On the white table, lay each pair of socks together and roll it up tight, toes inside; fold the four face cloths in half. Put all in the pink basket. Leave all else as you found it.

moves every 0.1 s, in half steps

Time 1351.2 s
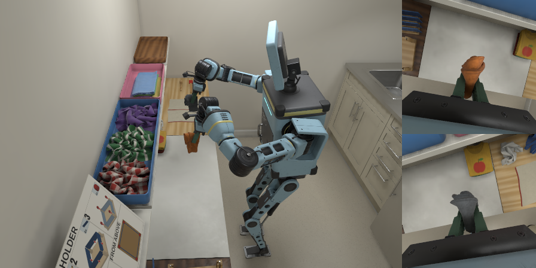C538 R487726619470595498496500600021e536712679 L492726530469595499495500600016e543701466

B503478500
B503475500
B503473500
B504471500
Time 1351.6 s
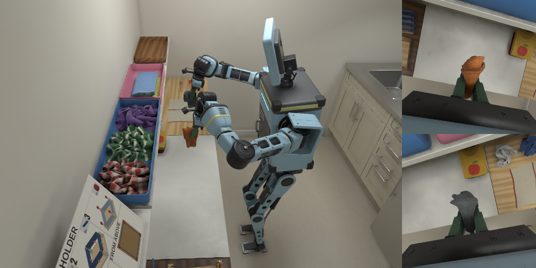C538 R485726630470595498496500600021e534712689 L490726541469595499495500600016e542701476

B504469500
B505467500
B505466500
B505464501
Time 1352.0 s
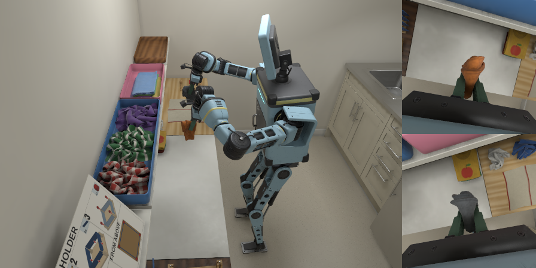C538 R483726644469595498496500600021e532712703 L487726555469595499495500600016e539701490

B505463501
B505462500
B505461500
B505461500
